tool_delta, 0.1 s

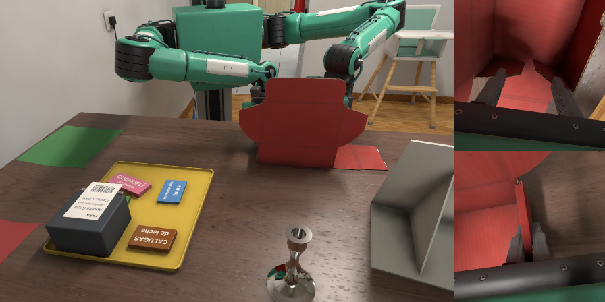R 88 466 771, -8 86 -51, -99 0 15, 9. L 290 422 758, -1 100 -1, 14 1 99, 65. Base. Camera 504, -1 54 84, 100 2 0

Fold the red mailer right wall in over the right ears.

R499499503500500500495 L499502508499500500501 B500500500
